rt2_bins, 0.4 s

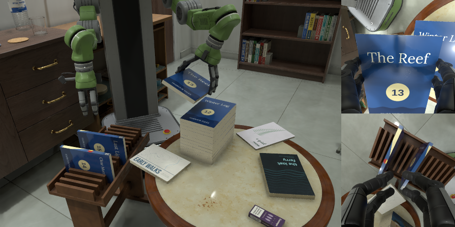R 531 -268 673, 10 -4 -99, -99 12 -11, 15, tips 18 -15 147, 18 15 147, -18 15 146, -18 -15 147. L 554 134 734, -20 -35 -91, 71 59 -38, 126, tips 19 75 145, 18 -74 146, -18 -74 146, -18 75 145. Base. Camera 1478 -255 1150, -83 26 -49, 31 95 -4

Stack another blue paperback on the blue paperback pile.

0 145 83 82 135 145 51 224 128 128 128 128 128 128 128 128 128 128 128 128 153 168 103 184 97 117 17 128 128 128 128 128 128 128 128 128 128 128 128 128 128 128
